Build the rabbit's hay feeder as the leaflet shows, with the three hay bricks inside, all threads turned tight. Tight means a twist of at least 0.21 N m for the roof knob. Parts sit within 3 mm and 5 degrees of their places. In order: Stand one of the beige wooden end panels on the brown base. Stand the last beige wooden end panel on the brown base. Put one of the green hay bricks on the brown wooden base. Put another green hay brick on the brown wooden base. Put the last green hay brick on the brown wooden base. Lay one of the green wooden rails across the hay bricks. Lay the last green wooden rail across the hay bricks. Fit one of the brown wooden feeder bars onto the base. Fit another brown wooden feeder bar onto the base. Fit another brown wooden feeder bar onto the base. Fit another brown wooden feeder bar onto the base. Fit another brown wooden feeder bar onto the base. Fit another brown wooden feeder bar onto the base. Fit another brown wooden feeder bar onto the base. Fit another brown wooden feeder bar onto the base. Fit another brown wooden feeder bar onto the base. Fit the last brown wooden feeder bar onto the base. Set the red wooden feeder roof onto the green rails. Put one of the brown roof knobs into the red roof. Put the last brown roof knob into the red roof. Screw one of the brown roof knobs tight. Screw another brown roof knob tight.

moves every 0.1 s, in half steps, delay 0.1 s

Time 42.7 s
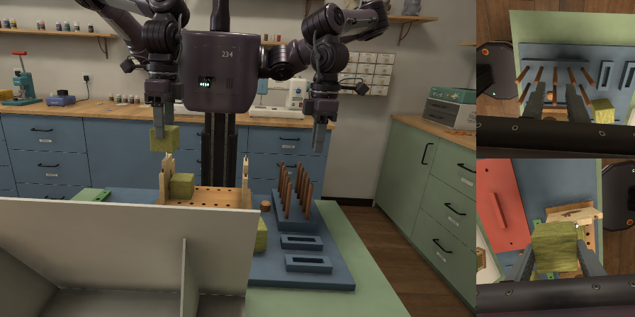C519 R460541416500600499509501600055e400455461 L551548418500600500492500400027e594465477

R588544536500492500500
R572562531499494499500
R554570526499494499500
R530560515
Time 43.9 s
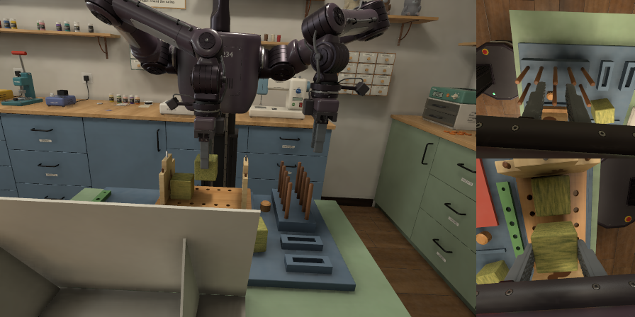C519 R481564424500600500502500600055e416465450 L552548418500600500492500400027e594465477

R499550501
R498546504
R498534504
R499522501
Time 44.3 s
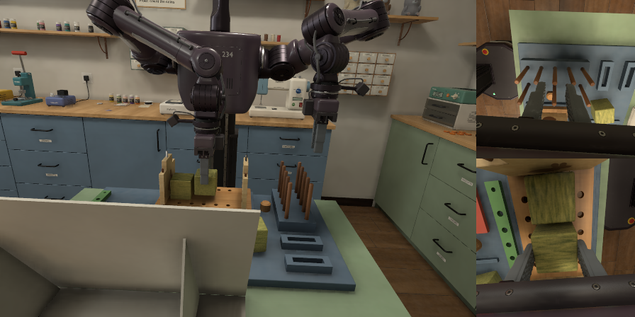C519 R481574424500600500502500600055e418471448 L551548418500600500492500400027e594465477

R499516501e510506496
hold
R497500503
hold
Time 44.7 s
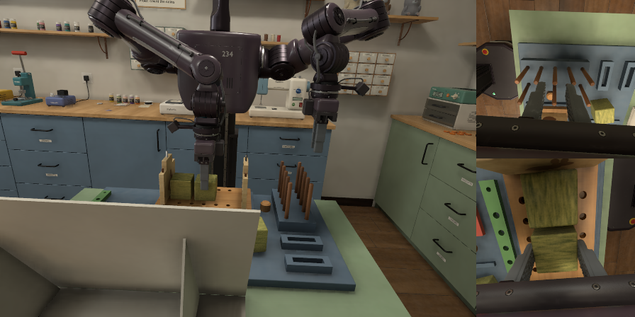C519 R481577424500600500502500600055e419473447 L551548418500600500492500400027e594465477

hold
hold
R499498501500500500513 L482502489500498500540
L464506473500494500540
L450516457500490500540
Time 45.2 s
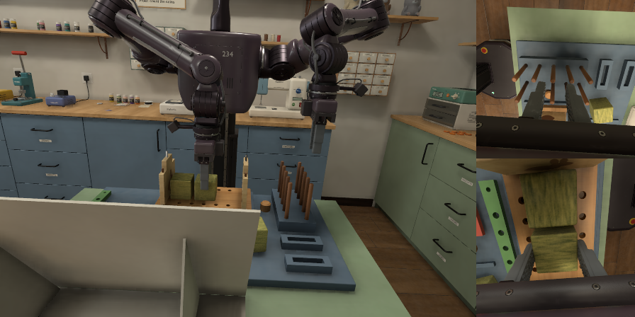C519 R481577424500600500502500600055e419473447 L549548416500600500494500400027e593464476

L437524446500488500540
L433530442500486500540
L430534442499486501533e426512437
L432536443497486500500
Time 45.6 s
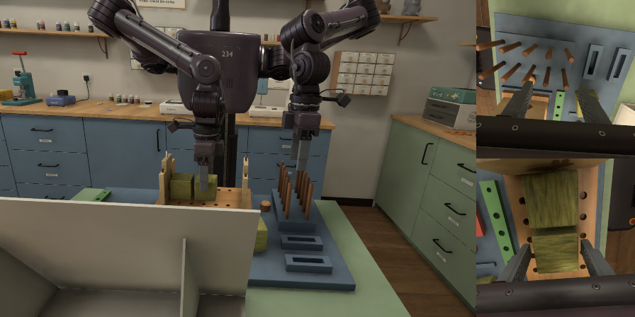C519 R481577424500600500502500600068e419473447 L536554403500600501503501400069e580465463

R498494504 L435538443497488500500
R498478504 L435542443499488501500
R496456501 L436546445500486500500
R482436501 L441550451500488500500
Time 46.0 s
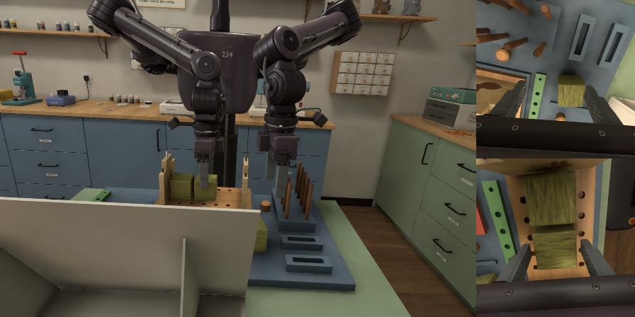C519 R481574424500600500502500600068e419472447 L521564390500600501513501401080e564470451

R463426501 L449550460497490500500
R442432502e449460528 L467542473497494500500
R422444501e438466533 L484532488
R412456499e432478535 L494516497
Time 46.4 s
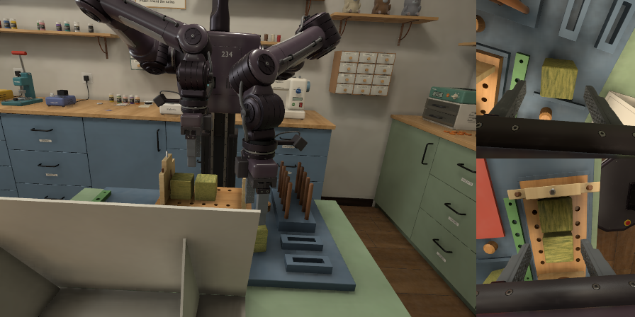C519 R471559423500600500502500600068e410463452 L512574381500600501519501402080e549479443

R408464497e432484538 L500504500
R407470496
R405474497
R404478499
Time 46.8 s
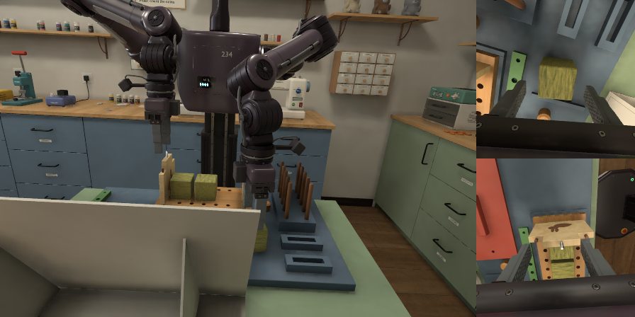C519 R451552422501600500502500600068e393459462 L511576381500600500519500402080e548481443

R402480497
R405482497e453502540
R405486497e459500541
R408490497 L503498503500498500500
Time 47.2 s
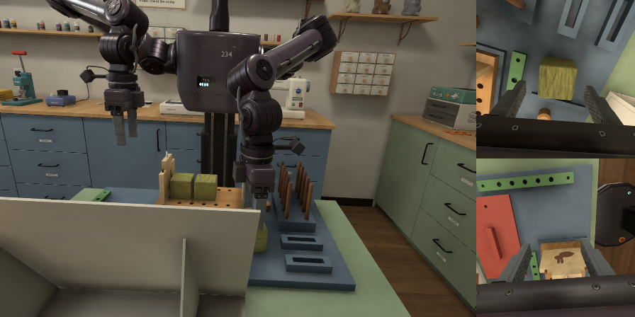C519 R429548421501600500502500600068e379460472 L511576381500600500519500402080e548481443

R417494498
R439498499
R462504500
R482502501
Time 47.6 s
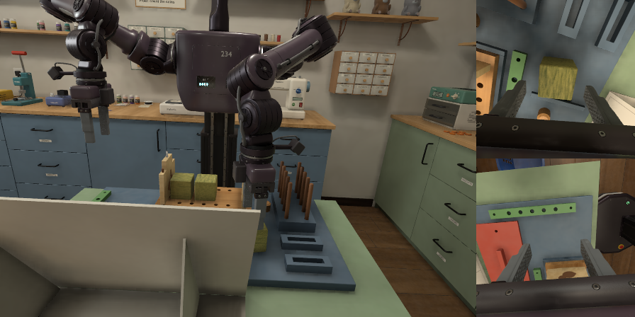C519 R412547421501600500502500600068e371462480 L511576381500600500520500402080e548481443

hold
hold
hold
hold
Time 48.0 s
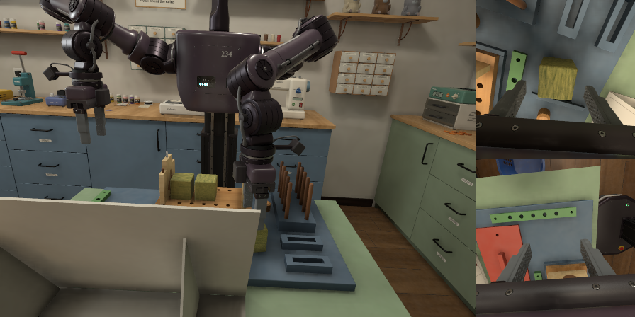C519 R411548420500600500502500600068e370463481 L511576381500600500520500402080e548481443

hold
R506498503
L504500504
hold
hold
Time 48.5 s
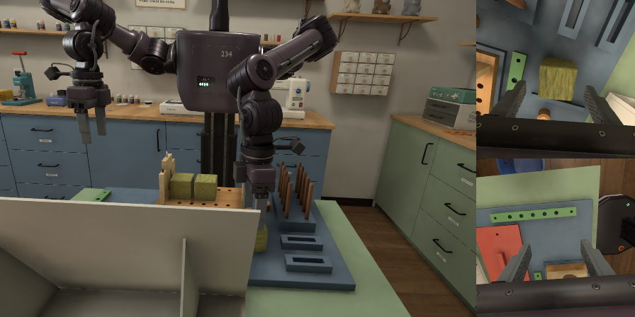C519 R411548420500600500502500600068e370462481 L511576381500600500520500402080e548481443

hold
L501516501500504500500
L500534500500506500500
L501540501500504500500
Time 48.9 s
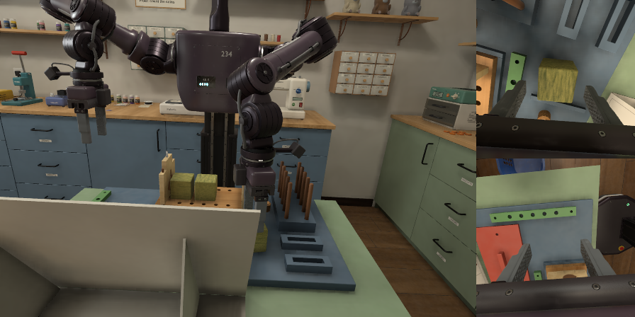C519 R411548421500600500502500600068e370462481 L511579381500600500518500402080e548482443

L501534501
R503498503 L501518501
hold
R503498503
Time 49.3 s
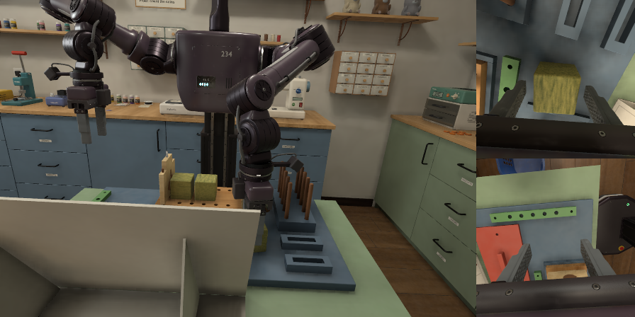C519 R411548420500600500502500600068e370462481 L511585381500600501517501401080e546487442

L503498503500500500460
L503498503500500500460
L501500504500500500460
hold
L503498503500500500460
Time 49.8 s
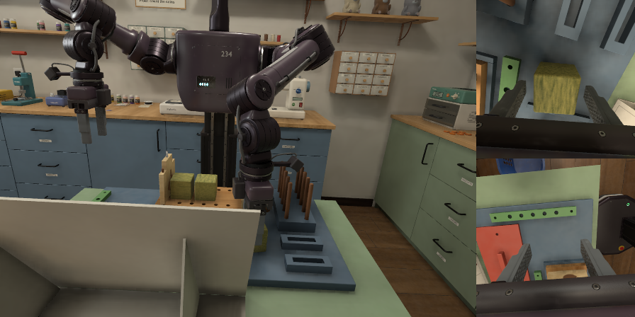C519 R411548420500600500502500600068e370462481 L511585381500600501517501401075e546487442

L503498503499500501460
L503498503499500501490
L503498503500500500490
L501494504500500500490
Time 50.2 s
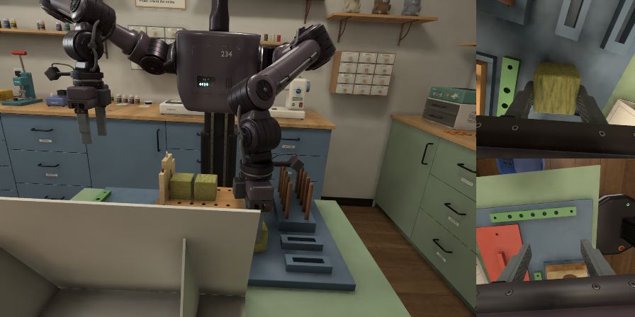C519 R411548420500600500502500600068e370462481 L511585381500600500517500401055e547486442

L501478504
L501456504
L500434511500502500500
L496416520
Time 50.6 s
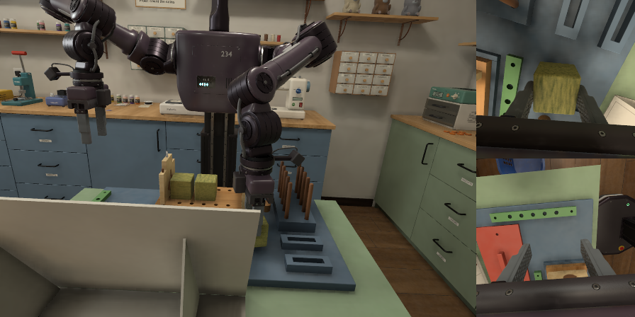C519 R411548420500600500502500600068e370462481 L511580381500600500517500401055e548484442

L493412534500504500500
L489416548500506500500
L485424557503508500500
L480430564503508500500e513446526
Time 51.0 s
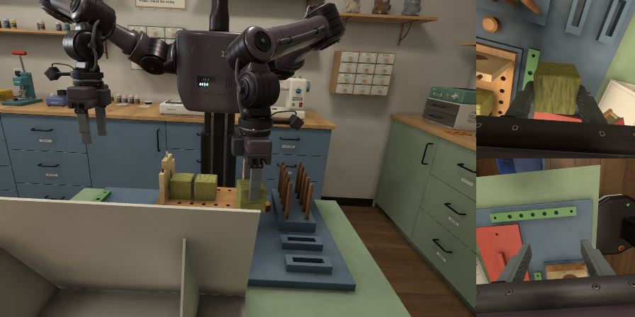C519 R411548420500600500502500600068e370462481 L509562387500600499514499401055e553473446

L478436571500508500500e513440532
L478442577500510500500e514446533
L478450583501510501500e511452533
L478458585503510500500e512464527
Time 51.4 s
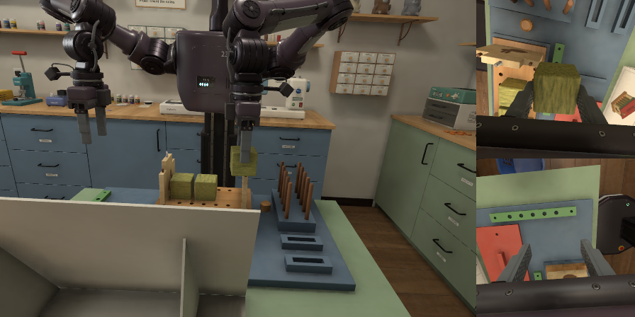C519 R411548420500600500502500600068e370463481 L504547402500600499507499400055e558460453

L478472583501510499500e512480519
L478488574500510500500e508480517
L485506555501508501500e498482513
L492516532e496494501
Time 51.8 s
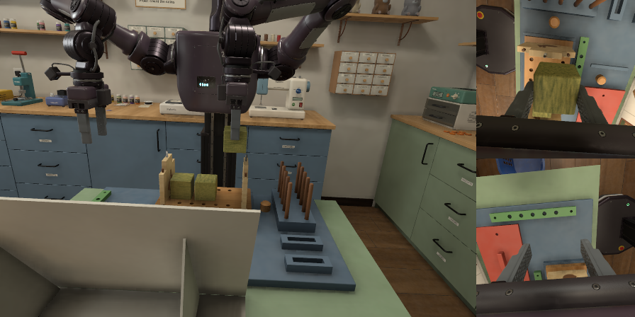C519 R411548421500600500502500600068e370463481 L499541420500600499500499400055e561453459

L497514514
hold
hold
hold
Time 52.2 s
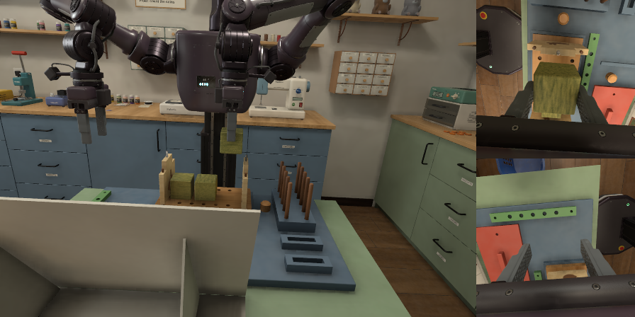C519 R411548420500600500502500600068e370462481 L498544424500600500498500400055e561452460

L501516504
L500538503
L501554501
L503560500
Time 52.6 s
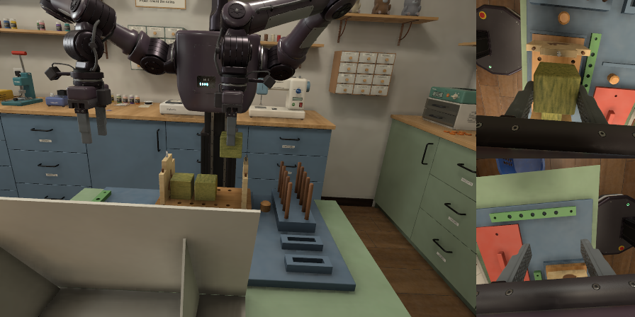C519 R411548421500600500502500600068e370462481 L498548424500600500498500400055e561455458

L503562503
L503562503e487528480
L501562501
L501562501
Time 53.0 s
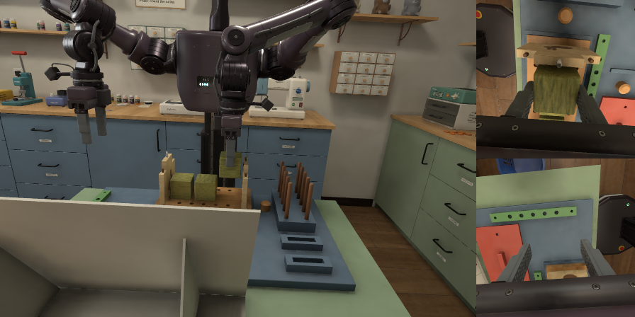C519 R412548420500600500502500600068e370463481 L498562424500600501498501400055e559461453

L501556504
L503546503
L501530501
L501518501
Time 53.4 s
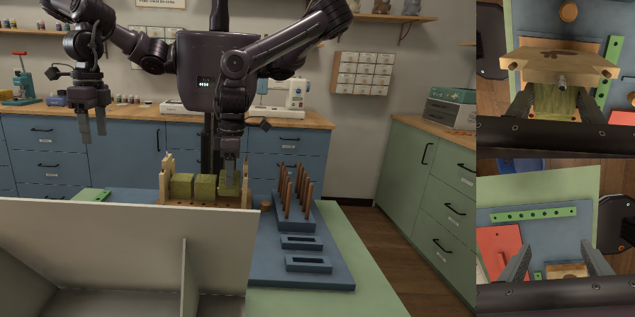C519 R411548420500600500502500600068e370463481 L498575424500600500498500400055e558468449

L503508503
hold
hold
L501498501500500500513
hold
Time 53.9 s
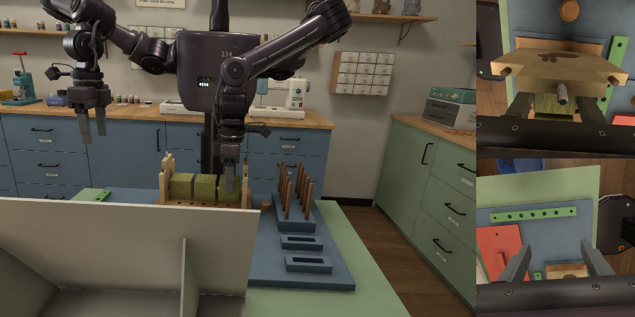C519 R411548420500600500502500600068e370463481 L498578424500600500498500400055e557470448

hold
hold
hold
hold
L503488503
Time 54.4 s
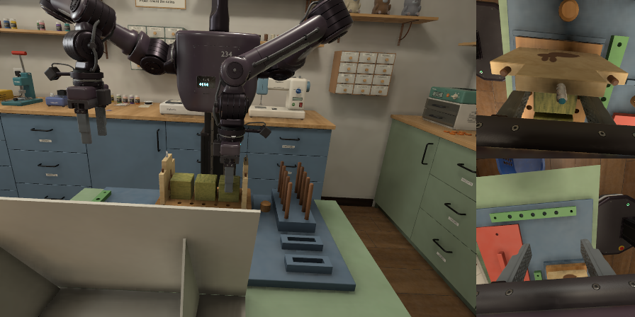C519 R411548420500600500502500600068e370463481 L497578424500600500498500400068e557470448

L503470503
L496456490500500500463e493474510
L486452470
L475464447
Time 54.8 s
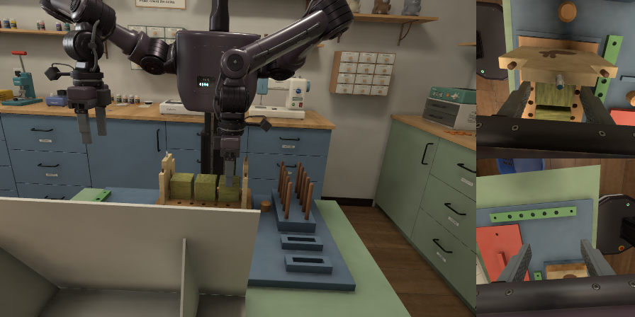C519 R412548420500600500502500600068e370463481 L497572423500600500498500400068e557466450

L466486428
L464508419
L465524421
L474542442
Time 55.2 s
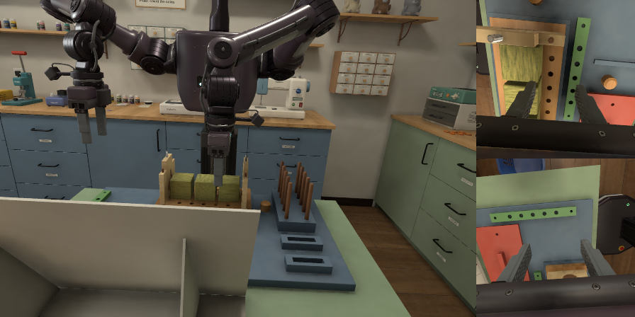C519 R411548420500600500502500600068e370463481 L490568408500600501498501400047e546467447

L490562477e464542484
L500564497e481538488
L503548503e492532491
L504530504e495522494
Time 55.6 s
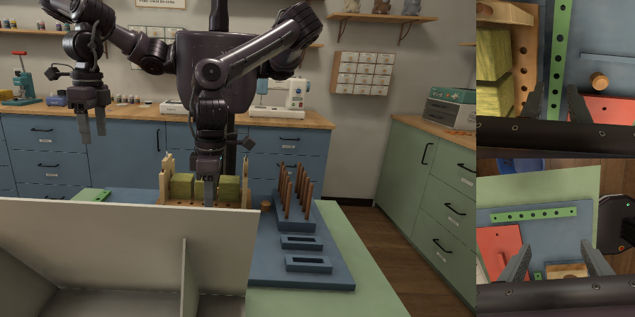C519 R411548420500600500502500600068e370463481 L486580399500600501498501400031e538476444

hold
L501500501
hold
hold
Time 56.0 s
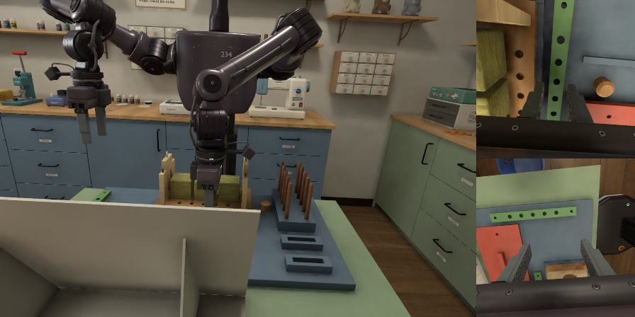C519 R411548420500600500502500600068e370463481 L486584400500600500498500400031e537478443

L503498503500500500497
hold
L501506501
L501520499e499530493
L501530499e500538492
L503528500
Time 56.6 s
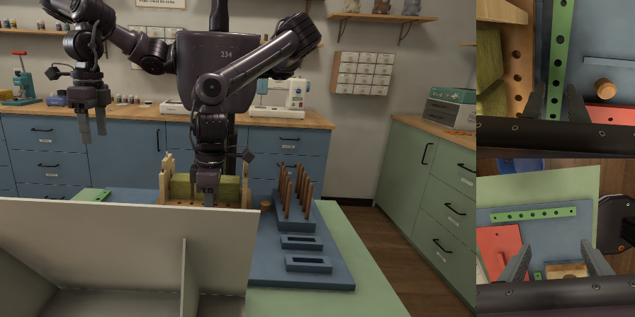C519 R411548421500600500502500600068e370463481 L486587399500600501498501400028e537480442

L501522501
L503518503
L503512503
hold
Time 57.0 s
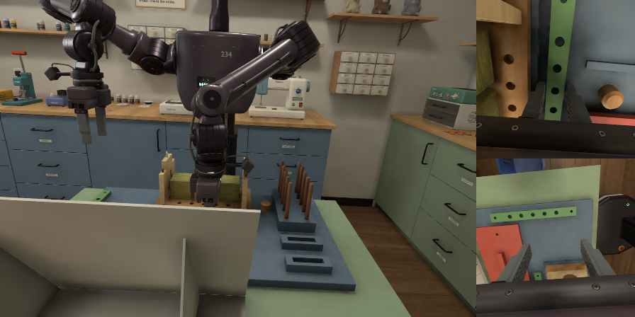C519 R411548420500600500502500600068e370463481 L486592399500600501498501400028e537485442

hold
L501500501499500501472
hold
L503498503
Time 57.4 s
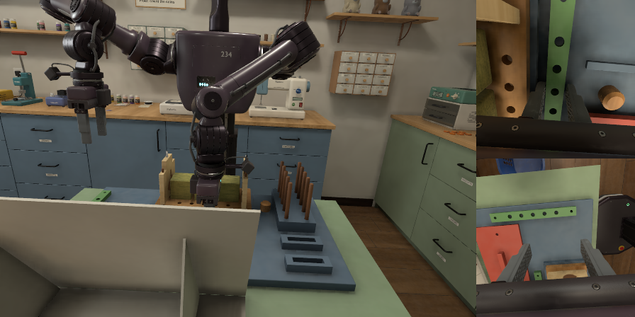C519 R411548420500600500502500600068e370463481 L486593399500600500498500400028e537485441

hold
hold
hold
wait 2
L503476503
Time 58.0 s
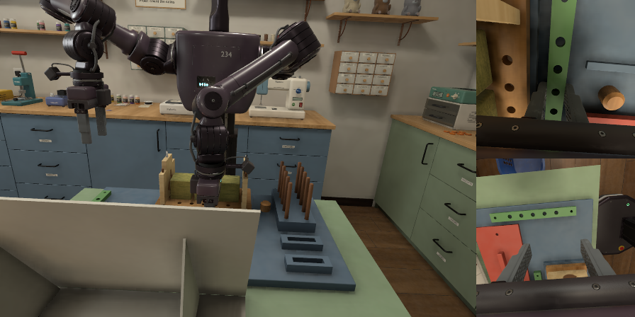C519 R411548420500600500502500600068e370463481 L486593399500600500498500400023e537485442

L503452503
L501428501
L501414504
L501404504e501446516
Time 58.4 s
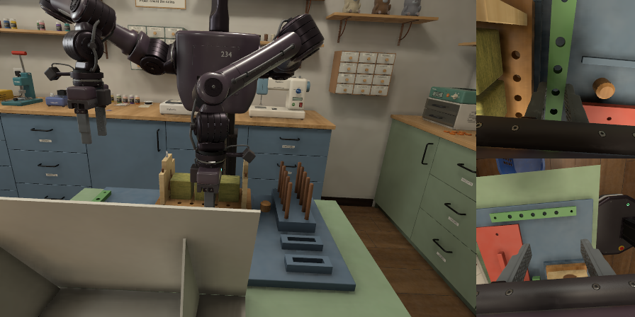C519 R411548420500600500502500600068e370463481 L486584399500600500498500400023e539480443

L501402507
L500406524
L498416545
L494432565
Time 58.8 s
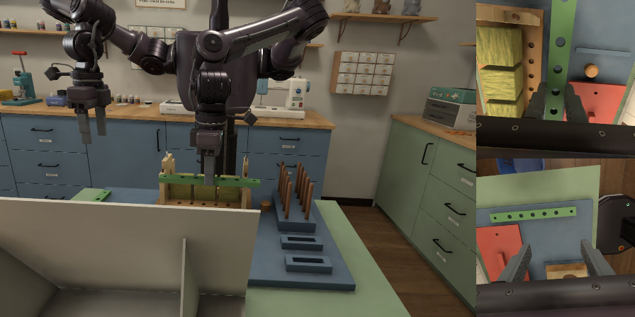C519 R411548420500600500502500600068e370463481 L486563401500600500498500400023e542468447

L492446580
L490464593e521474516
L490484596e516482512
L490504590
